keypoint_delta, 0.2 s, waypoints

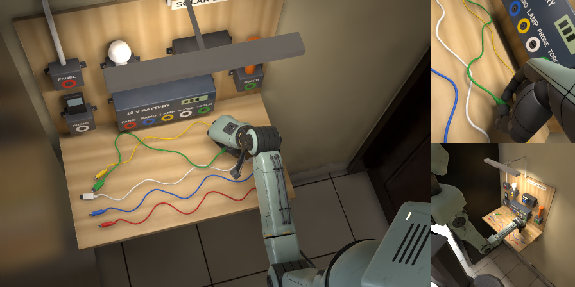R 128 1479 697, 16 98 10, -75 5 66, 0, tips 22 42 129, 25 67 131, 8 54 75, -14 51 67. Base. Camera 2405, 6 90 43, 100 -7 0

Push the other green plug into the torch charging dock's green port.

R518502501491501517475500506t501510495i502490494m500500500r500500500 B500500500
